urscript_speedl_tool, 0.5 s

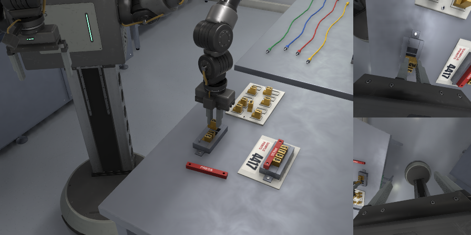R -355 460 787, 0 100 0, -100 0 -5, 110. L 85 709 876, 0 100 0, 85 0 -53, 19. Camera 779, -3 62 79, 100 5 0

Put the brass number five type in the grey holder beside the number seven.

speedl(in_tool([0.000, 0.000, 0.000, 0.00, 0.00, 0.00]), a=5) # right
rq_move(0) # right
speedl(in_tool([-0.001, 0.000, 0.040, -0.01, -0.01, 0.00]), a=5) # left
rq_move(254) # left
